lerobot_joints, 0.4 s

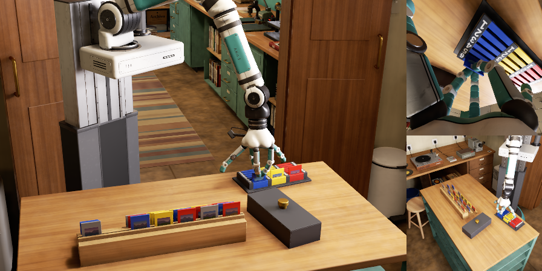R joints -13 59 95 -13 20 -23, 615 114 60, 13 -5 -99, 66 75 5, 148, tips 0 -119 127, 7 -2 145, 69 95 129, -5 9 147, -9 -3 147. Torso joints 860. Base. Camera 1634 -1193 858, -65 66 -38, 72 70 0
{"j1.pos": -13.5, "j2.pos": 58.8, "j3.pos": 95.0, "j4.pos": -13.1, "j5.pos": 20.1, "j6.pos": -22.8, "grip.pos": 94, "thumb_x.pos": 0.0, "thumb_y.pos": -118.7, "thumb_z.pos": 127.0, "index_x.pos": 7.2, "index_y.pos": -2.3, "index_z.pos": 144.8, "middle_x.pos": 68.9, "middle_y.pos": 94.6, "middle_z.pos": 129.4, "ring_x.pos": -5.2, "ring_y.pos": 9.2, "ring_z.pos": 147.0, "little_x.pos": -9.1, "little_y.pos": -3.2, "little_z.pos": 146.8, "t1.pos": 859.8, "forward.pos": 0.0, "left.pos": 0.0, "turn_left.pos": 0.0}

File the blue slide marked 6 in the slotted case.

{"j1.pos": -13.5, "j2.pos": 58.8, "j3.pos": 95.0, "j4.pos": -13.1, "j5.pos": 20.1, "j6.pos": -22.8, "grip.pos": 95, "thumb_x.pos": 0.0, "thumb_y.pos": -118.9, "thumb_z.pos": 126.8, "index_x.pos": 10.2, "index_y.pos": -3.3, "index_z.pos": 144.9, "middle_x.pos": 69.2, "middle_y.pos": 94.8, "middle_z.pos": 129.1, "ring_x.pos": -8.0, "ring_y.pos": 12.1, "ring_z.pos": 147.0, "little_x.pos": -13.1, "little_y.pos": -4.5, "little_z.pos": 146.8, "t1.pos": 859.8, "forward.pos": 0.0, "left.pos": 0.0, "turn_left.pos": 0.0}
